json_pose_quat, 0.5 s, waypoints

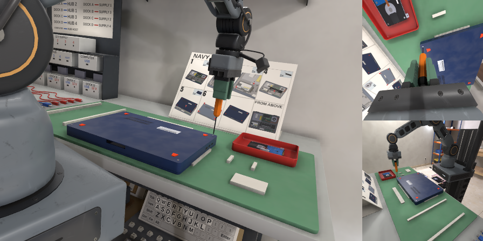R 589 -5 160, 0 0 -100, -100 -8 0, 18. Base. Camera -10 -317 257, 78 57 -27, 61 -78 12
{"arm": {"position": [0.589, -0.005, 0.160], "rotation": [0.001, -0.733, 0.680, 0.001], "gripper": 0.018}, "base": [0.000, 0.000, 0.000]}

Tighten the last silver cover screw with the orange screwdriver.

{"arm": {"position": [0.591, -0.004, 0.156], "rotation": [0.001, -0.834, 0.551, 0.000], "gripper": 0.009}}
